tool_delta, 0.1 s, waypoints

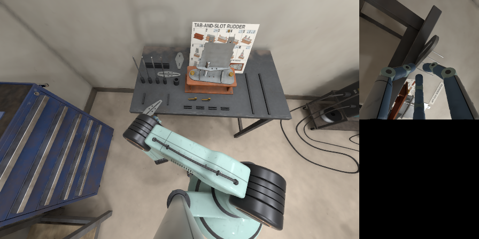R -179 734 295, -28 -3 96, 0 -100 -3, 19, tips 0 -17 147, 15 9 147, -15 9 146. Base. Camera 1500, 0 93 37, 100 0 0

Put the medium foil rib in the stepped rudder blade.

R500498519495500501499t500500500i501500499m500500500 B501500500
